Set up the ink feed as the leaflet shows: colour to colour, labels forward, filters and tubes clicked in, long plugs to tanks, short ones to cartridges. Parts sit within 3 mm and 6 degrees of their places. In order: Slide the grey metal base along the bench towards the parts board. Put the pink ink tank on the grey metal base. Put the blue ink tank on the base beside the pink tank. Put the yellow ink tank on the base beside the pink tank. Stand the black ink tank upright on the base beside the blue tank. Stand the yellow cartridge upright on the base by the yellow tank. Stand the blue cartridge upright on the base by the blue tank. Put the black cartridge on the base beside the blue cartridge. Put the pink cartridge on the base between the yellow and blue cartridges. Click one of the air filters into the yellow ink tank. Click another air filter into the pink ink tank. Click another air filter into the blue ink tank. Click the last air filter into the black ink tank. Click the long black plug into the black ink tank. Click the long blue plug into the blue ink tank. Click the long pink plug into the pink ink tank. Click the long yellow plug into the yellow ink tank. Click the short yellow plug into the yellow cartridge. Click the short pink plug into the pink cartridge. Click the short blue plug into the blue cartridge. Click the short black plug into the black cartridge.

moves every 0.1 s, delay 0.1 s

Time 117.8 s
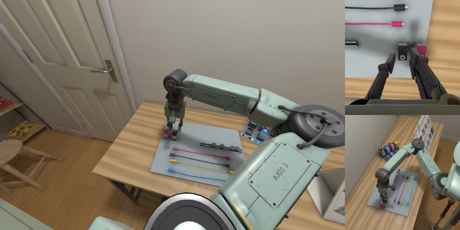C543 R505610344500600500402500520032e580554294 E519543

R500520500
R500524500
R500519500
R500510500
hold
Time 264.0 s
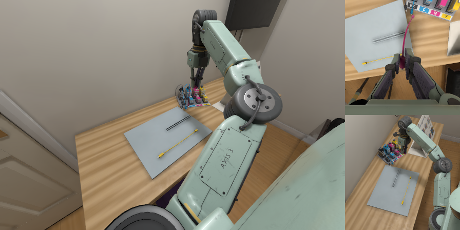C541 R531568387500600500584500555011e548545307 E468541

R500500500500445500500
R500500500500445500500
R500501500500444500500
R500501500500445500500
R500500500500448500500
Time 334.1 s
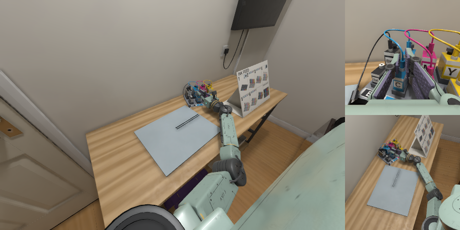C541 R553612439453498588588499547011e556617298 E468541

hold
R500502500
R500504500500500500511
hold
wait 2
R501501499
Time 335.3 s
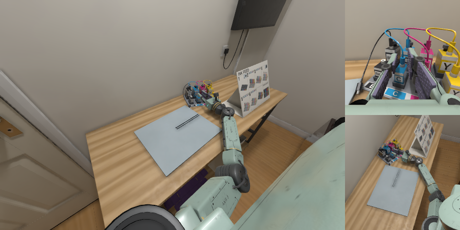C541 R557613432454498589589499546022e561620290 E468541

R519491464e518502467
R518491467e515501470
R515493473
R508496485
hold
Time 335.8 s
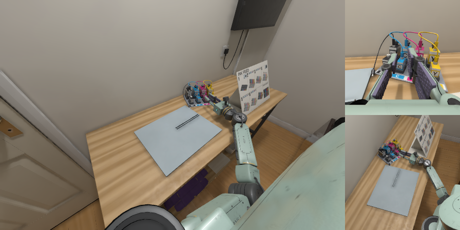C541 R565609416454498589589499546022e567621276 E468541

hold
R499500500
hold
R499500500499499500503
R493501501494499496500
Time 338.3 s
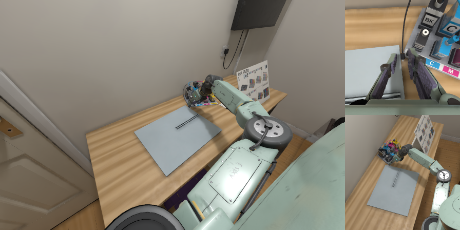C541 R536617418470583547584500554025e563565299 E468541

R494507507490498490500
R492508509489498489500
R493509509490499490500
R495511507494500493500
R496512506
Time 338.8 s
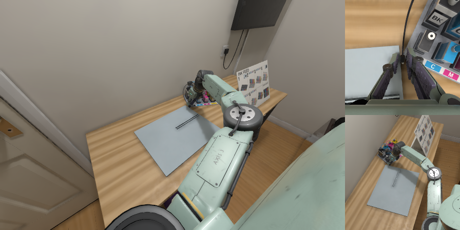C541 R533622422483593533582496556018e550562312 E468541

R498512504
R498510503
hold
R500501501
hold
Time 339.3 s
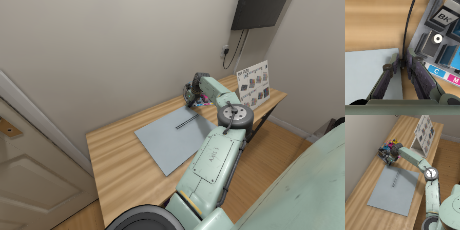C541 R532626423483593533583495556018e549564313 E468541

R500500500500500500489
hold
hold
hold
hold
hold
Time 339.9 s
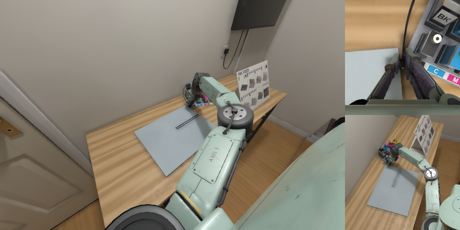C541 R532626423483593533583495556012e549564313 E468541

hold
hold
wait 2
R504490496503500503500
R508480492507499506500
R510477490511499508500
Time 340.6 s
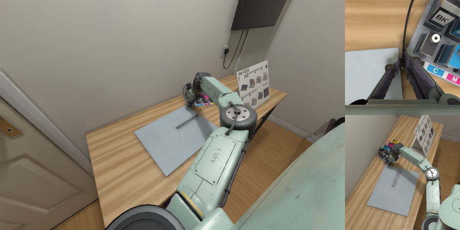C541 R534622422480591537583495556011e554563309 E468541

R508482491514499510500
R507486491515499512500e531507466
R507486491515499512500e529514465
R507488492515499512500e525520470
R507491494514499512500e521527473
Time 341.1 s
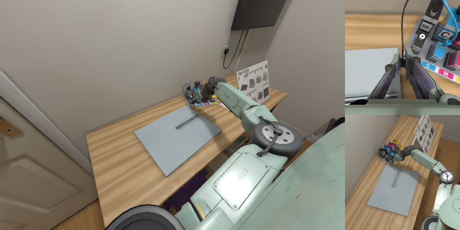C541 R537614417463573558582496556011e569568292 E468541

R508494495514499512500
R508495495515499512500
R507496496515499511500
R507496496515499511500
R507496496515499511500
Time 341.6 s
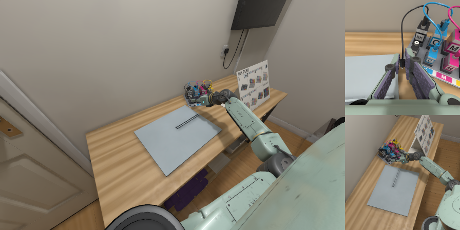C541 R541610415450546573582498557011e576587280 E468541

R508496495515499512500
R508497495515499512500
R507497498514499511500
R504496507513500510500
R501495517512500509500
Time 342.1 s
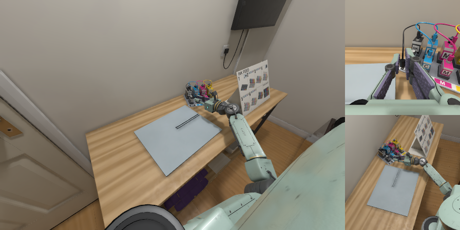C541 R545608414443516581581500558011e572611275 E468541

R495497530507500505500
R491499538
R489499538501501500500
R492500532501501499500
R493501527
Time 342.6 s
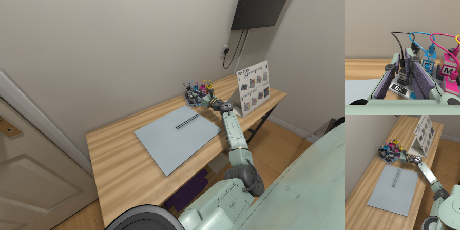C541 R541607431442507581581499558011e563612292 E468541

R495501520500501498500
R497500511
R499499504
hold
hold
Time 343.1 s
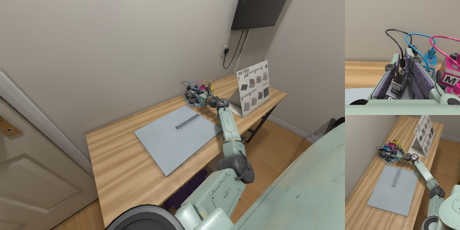C541 R540608436443508581582497558011e560610297 E468541

R500503500501500501500
R499505500502500501500
R499507500
R500506500501500500500
hold
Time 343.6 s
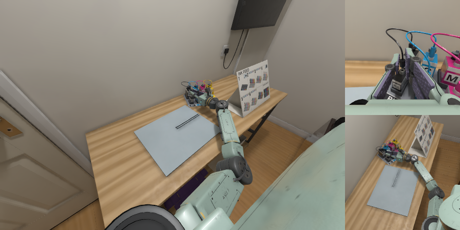C541 R540610436443506582582497558011e559613297 E468541

hold
hold
R499501500
R499502500
R500503500
R500503500
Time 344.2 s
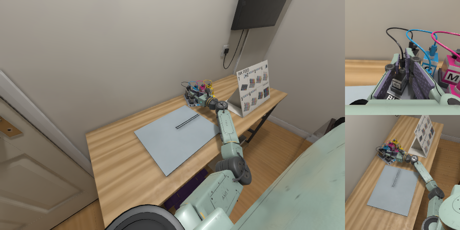C541 R539611436443506582582497558011e559614297 E468541

R500503500
R500504500
R500504500
R500505500
hold
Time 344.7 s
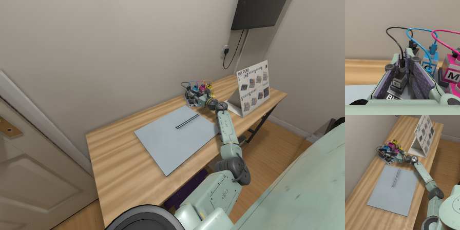C541 R540612436443505582582497558011e558614298 E468541

hold
hold
R500505501
R500507501
R500509501
R500510501
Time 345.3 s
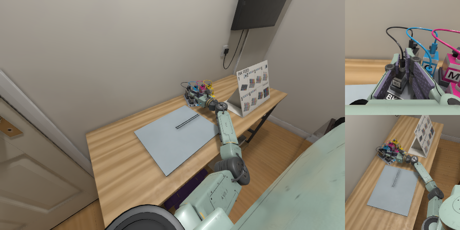C541 R540612436442505582582497558011e558615298 E468541

hold
hold
R500504500
R500501500
R500499500
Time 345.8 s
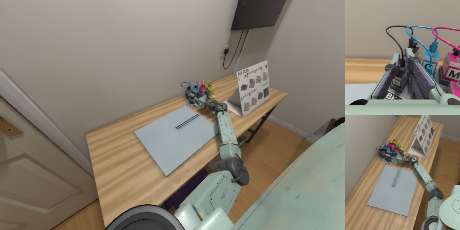C541 R540613436443505582582497558011e558615298 E468541

R500496500
hold
hold
hold
R500502500
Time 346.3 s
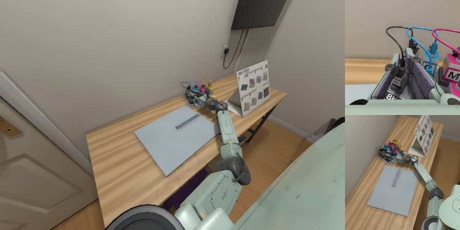C541 R540612436442506582582497558011e558614297 E468541

R500504500500500500511
hold
hold
hold
R501500499
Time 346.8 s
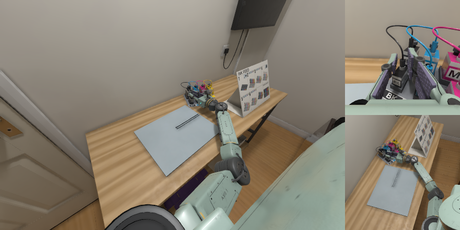C541 R540613436443506582582497558022e558615297 E468541

R506499492
R512498482
R520495472
R523493467500500500540e519501469
R527489463500500500540
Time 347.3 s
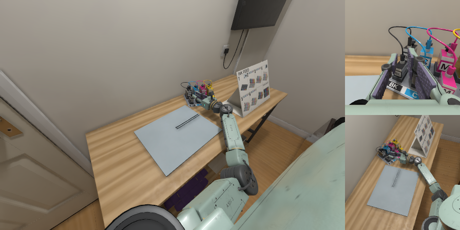C541 R547611426443506582582497557023e564616287 E468541

R531485463500499500540
R537480471500499500540
R539477482500499500540
R538476490500499500540
R533480494500500500540
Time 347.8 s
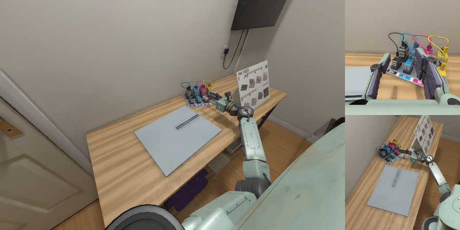C541 R565601413443506582582497558063e571611278 E468541

R519487497500500500540
R507495499500500500540
R500500500500500500537
hold
hold
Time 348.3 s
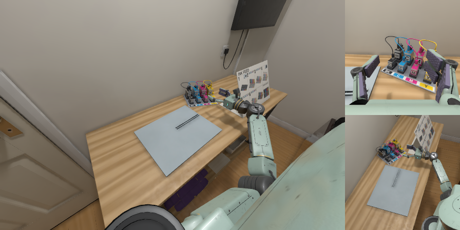C541 R570598412443506582582497558107e572609279 E468541

hold
hold
hold
hold
hold
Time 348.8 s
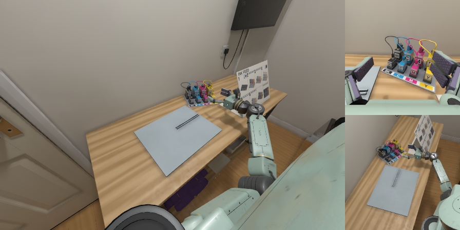C541 R570598412443506582582497558118e572609279 E468541

hold
hold
hold
hold
hold
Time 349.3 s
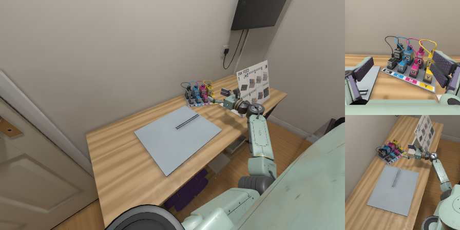C541 R570598412443506582582497558118e572609279 E468541

done
